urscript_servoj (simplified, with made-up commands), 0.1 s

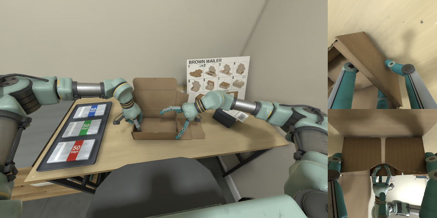R joints 69 55 -80 114 -84 47 67, 460 -93 79, 10 81 -58, -82 40 41, 142, tips 0 -94 140, 84 48 138, -59 34 148. L joints 97 27 -110 100 -106 78 127, 492 88 30, -2 -11 -99, 19 97 -11, 19, tips 0 15 148, 25 -14 148, -8 -5 141. Torso joints 294. Base. Camera 106 -12 531, 69 -9 -72, -13 -99 0
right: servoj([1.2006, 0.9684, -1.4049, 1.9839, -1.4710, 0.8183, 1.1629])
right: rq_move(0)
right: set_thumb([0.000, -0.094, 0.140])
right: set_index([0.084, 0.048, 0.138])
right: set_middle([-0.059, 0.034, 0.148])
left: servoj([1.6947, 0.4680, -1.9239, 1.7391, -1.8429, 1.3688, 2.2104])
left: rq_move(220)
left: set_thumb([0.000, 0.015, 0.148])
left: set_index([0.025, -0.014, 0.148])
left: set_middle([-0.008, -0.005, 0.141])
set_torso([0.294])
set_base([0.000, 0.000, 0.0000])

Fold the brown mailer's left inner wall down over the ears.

right: servoj([1.1925, 0.9619, -1.4010, 1.9809, -1.4621, 0.8099, 1.1551])
right: rq_move(11)
right: set_thumb([0.000, -0.082, 0.146])
right: set_index([0.069, 0.038, 0.147])
right: set_middle([-0.053, 0.030, 0.149])
left: servoj([1.7081, 0.4347, -1.9386, 1.7320, -1.8538, 1.3908, 2.2290])
left: rq_move(247)
left: set_thumb([0.000, -0.002, 0.140])
left: set_middle([0.001, 0.005, 0.133])
set_base([0.000, 0.000, -0.0003])
